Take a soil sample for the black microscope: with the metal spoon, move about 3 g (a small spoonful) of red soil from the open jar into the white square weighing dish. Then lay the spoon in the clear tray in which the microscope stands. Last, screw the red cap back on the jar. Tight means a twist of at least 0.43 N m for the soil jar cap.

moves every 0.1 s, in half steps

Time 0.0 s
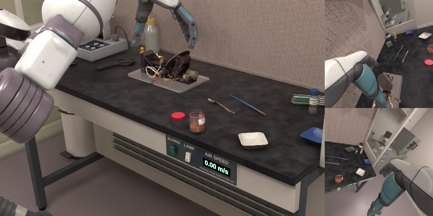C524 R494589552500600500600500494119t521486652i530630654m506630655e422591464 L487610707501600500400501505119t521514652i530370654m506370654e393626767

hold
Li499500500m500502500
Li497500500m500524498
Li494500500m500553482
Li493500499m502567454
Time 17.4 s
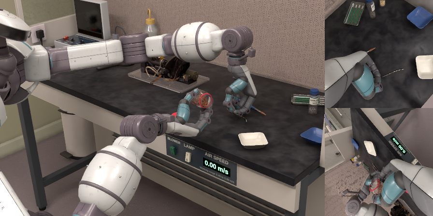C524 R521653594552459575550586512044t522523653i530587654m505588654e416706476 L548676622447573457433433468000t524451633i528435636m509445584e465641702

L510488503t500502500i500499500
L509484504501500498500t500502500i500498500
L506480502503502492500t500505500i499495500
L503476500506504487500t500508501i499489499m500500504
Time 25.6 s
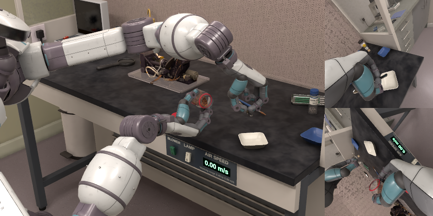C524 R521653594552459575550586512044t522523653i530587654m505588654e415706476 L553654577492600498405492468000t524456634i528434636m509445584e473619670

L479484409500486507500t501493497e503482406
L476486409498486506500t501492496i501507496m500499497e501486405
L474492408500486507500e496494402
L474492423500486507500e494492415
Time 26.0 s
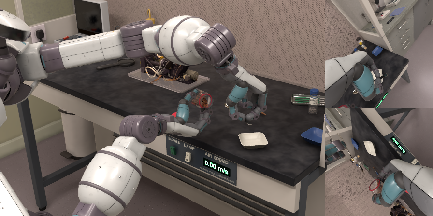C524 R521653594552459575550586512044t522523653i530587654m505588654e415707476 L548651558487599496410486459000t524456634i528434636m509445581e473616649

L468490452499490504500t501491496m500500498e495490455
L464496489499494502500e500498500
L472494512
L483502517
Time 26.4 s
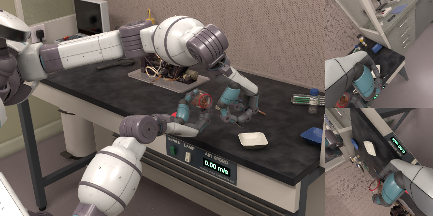C524 R521653594552459575550586512044t522523653i530587654m505588654e416707476 L542650555486599495412485455000t524455634i528434636m509445579e473615645

L494498508
L497502500500500503500
L498500499
R500500500
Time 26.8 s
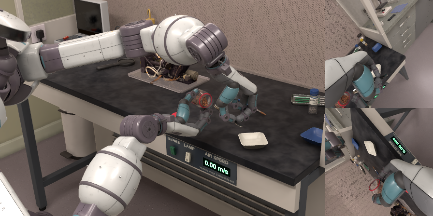C524 R521653594552459575550586512044t522523653i530587654m505588654e416707476 L541650556485599495412484455000t524455634i528434636m509445579e473615647

L498500503
L495498507499498494500
L491496513498496489500e500494532
L487494522499496484500e498476545
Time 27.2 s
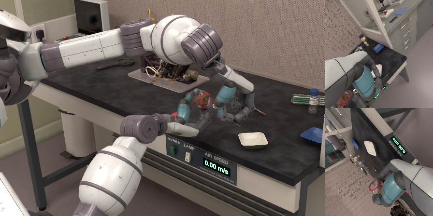C524 R521653594552459575550586512044t522523653i530587654m505588654e416707476 L540650558491599494412489454000t524455634i528434636m509445579e473615650

L484494530499496484500e493470554
L482496532496498488500e495482555
L484500530494498491500
L488496528492500494500
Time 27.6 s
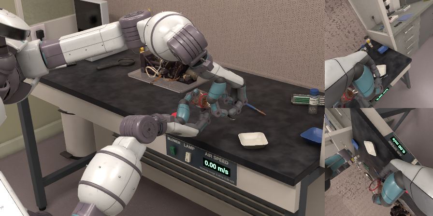C524 R521653594552459575550586512044t522523653i530587654m505588654e415706476 L537649564500600491412496452000t524455634i528434636m509445579e472611661

L488498528491500496500
L485500528492500497500
L485502528494500498500
L487506525496500499500
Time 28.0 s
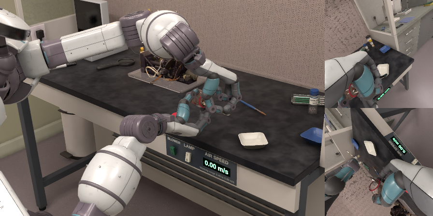C524 R521653594552459575550586512044t522523653i530587654m505588654e415706476 L534649570503599485412496453000t524455634i528434636m509445579e471613672

L488512524
L491516520503500502500e497500518
L493516517509500504500
L494514513511500505500
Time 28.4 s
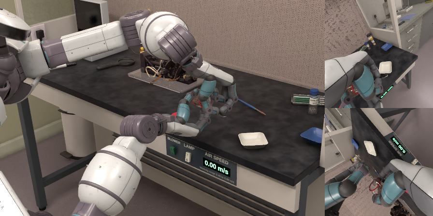C524 R521653594552459575550586512044t522523653i530587654m505588654e415706476 L532652574502599488412496453000t524455634i528434636m509445579e471614676

L495510507508500506500
L499504504
hold
hold
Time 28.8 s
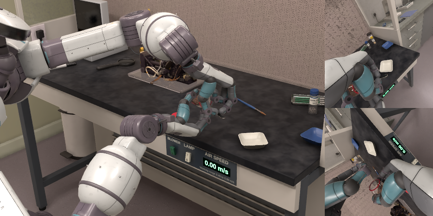C524 R521653594552459575550586512044t522523653i530587654m505588654e415706476 L532653575500600491412495452000t524455634i528434636m509445579e471613675

hold
hold
hold
hold
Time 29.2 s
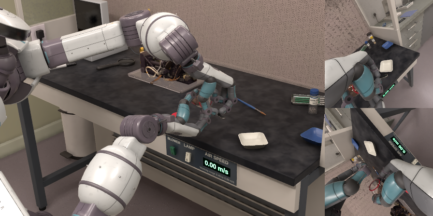C524 R521653594552459575550586512044t522523653i530587654m505588654e415706476 L532653575500600491412495452000t524455634i528434636m509445579e471613675

hold
hold
hold
hold
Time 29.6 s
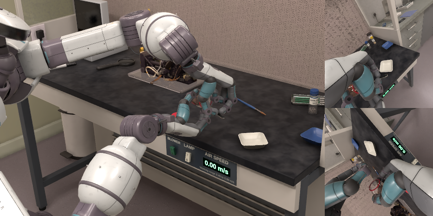C524 R521653594552459575550586512044t522523653i530587654m505588654e415706476 L532653575500600491412495452000t524455634i528434636m509445579e471613675

hold
hold
hold
hold
